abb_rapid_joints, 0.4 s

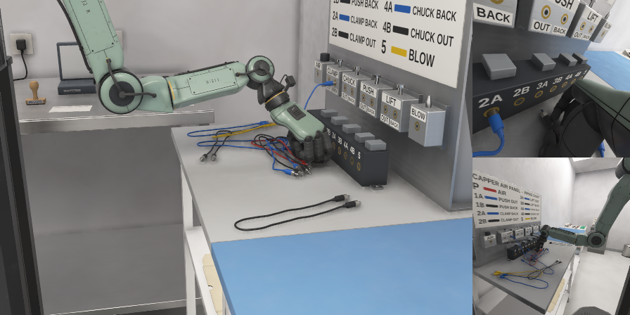R joints -8 10 90 -29 -74 72, 651 -7 4, 19 12 -97, 53 -85 0, 11, tips 22 35 129, 24 78 130, 8 52 90, -13 48 80. Torso joints 744. Base. Camera 219 -1326 477, 17 93 -32, 98 -18 -1
MoveAbsJ [-7.5,9.8,89.7,-29.4,-73.6,71.5], vmax, fine, tool0;
g_MoveTo 10.7;
Set_thumb [22.5,35.2,129.0];
Set_index [23.7,77.6,130.4];
Set_middle [8.0,52.4,89.6];
Set_ring [-13.4,48.5,79.8];
Set_torso [744.3];
Set_base [0.0,0.0,0.0];

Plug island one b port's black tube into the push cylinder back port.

MoveAbsJ [-10.7,12.9,88.0,-35.2,-84.0,85.6], vmax, fine, tool0;
Set_thumb [22.5,34.5,128.9];
Set_index [23.8,76.8,130.6];
Set_middle [8.0,52.1,89.6];
Set_ring [-13.4,48.7,79.6];
